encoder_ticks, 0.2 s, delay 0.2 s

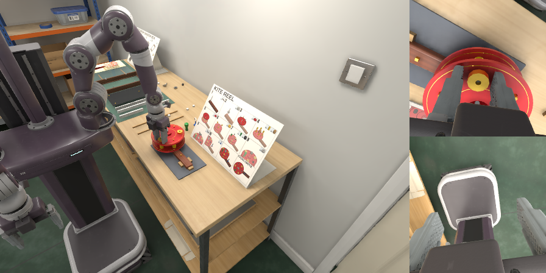R joints -17 18 26 121 0 14 17, 334 -104 100, 0 0 -100, 0 -100 0, 94. L joints 67 7 37 128 1 8 -140, 150 401 98, 1 1 -100, -95 -32 -1, 36. Torso joints 714. Base. Camera 896 93 755, -62 46 -64, 60 80 0
1853,2258,2343,3429,2046,2210,2245,94,2814,2127,2472,3500,2064,2135,457,36,714,0,0,2048

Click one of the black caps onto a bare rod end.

1853,2273,2349,3424,2046,2194,2245,94,2812,2053,2408,3539,2055,2233,468,32,722,0,0,2048
